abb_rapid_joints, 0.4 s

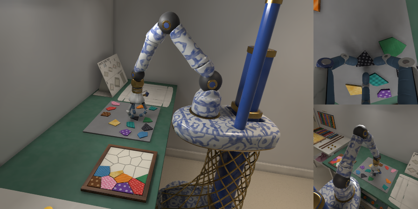R joints 9 37 -19 121 28 26 -155, 410 -160 27, 0 2 -100, -27 96 2, 41, tips 0 -29 132, 25 14 133, -24 14 133. Torso joints 548. Base. Camera 458 964 594, -14 -91 -40, -99 11 9
MoveAbsJ [9.4,37.0,-18.6,121.3,28.0,26.4,-155.4], vmax, fine, tool0;
g_MoveTo 40.7;
Set_thumb [0.0,-28.8,132.2];
Set_index [24.7,13.7,132.8];
Set_middle [-24.2,14.3,132.6];
Set_torso [548.1];
Set_base [0.0,0.0,0.0];

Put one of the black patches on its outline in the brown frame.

MoveAbsJ [10.8,37.3,-17.9,120.8,27.1,26.0,-155.4], vmax, fine, tool0;
g_MoveTo 40.6;
Set_thumb [0.0,-28.7,132.2];
Set_index [24.6,13.7,132.9];
Set_middle [-24.3,14.5,132.7];
Set_base [0.3,0.1,0.0];
